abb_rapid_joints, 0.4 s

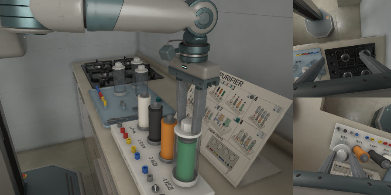R joints 98 76 -104 65 -86 85 161, 531 -744 233, 0 0 -100, -14 99 0, 49. L joints 123 77 -89 127 -63 111 -125, 381 414 452, 0 0 -100, 0 100 0, 128. Torso joints 790. Base. Camera 239 -1180 532, 34 85 -40, 93 -38 -1
T_ROB_R: MoveAbsJ [98.4,76.0,-103.9,65.4,-85.6,85.4,160.9], vmax, fine, tool0;
T_ROB_R: g_MoveTo 49.0;
T_ROB_L: MoveAbsJ [123.0,77.1,-89.1,126.8,-63.0,111.3,-125.0], vmax, fine, tool0;
T_ROB_L: g_MoveTo 128.0;
Set_torso [790.4];
Set_base [0.0,0.0,0.0];

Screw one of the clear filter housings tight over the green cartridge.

T_ROB_R: MoveAbsJ [97.1,76.2,-102.1,65.5,-86.2,85.6,115.6], vmax, fine, tool0;
Set_base [0.1,0.0,0.0];
